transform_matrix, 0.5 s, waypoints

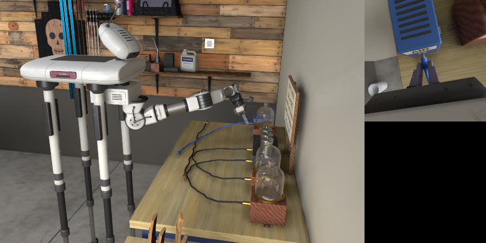R 804 453 46, 46 1 -89, 1 -100 -1, 14. Base. Camera 822 -1597 728, -20 93 -32, 98 21 1
matrix: 0.889 0.008 0.458 0.804 0.003 -1.000 0.011 0.453 0.458 -0.009 -0.889 0.046; gripper: 0.014
base: 0.000 0.000 0.000

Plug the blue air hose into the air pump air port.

matrix: 0.869 -0.011 0.494 0.835 -0.014 -1.000 0.002 0.444 0.494 -0.009 -0.869 0.045; gripper: 0.000
base: 0.000 0.000 0.001
